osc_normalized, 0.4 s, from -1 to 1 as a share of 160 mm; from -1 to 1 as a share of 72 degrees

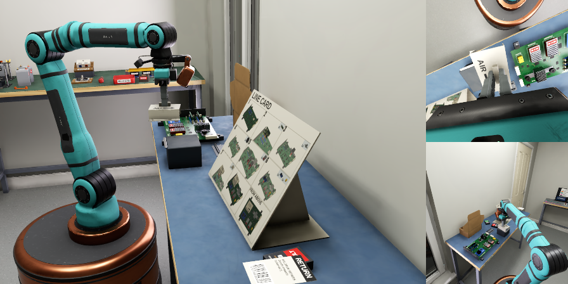R 410 -162 1047, 0 0 -100, -6 100 0, 11. Base. Camera 663 -1567 1422, -6 94 -35, 100 6 -2

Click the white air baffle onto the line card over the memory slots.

[0.053, 0.575, -0.039, -0.001, 0.001, -0.341, 1.00, 0.000, 0.000, 0.000]
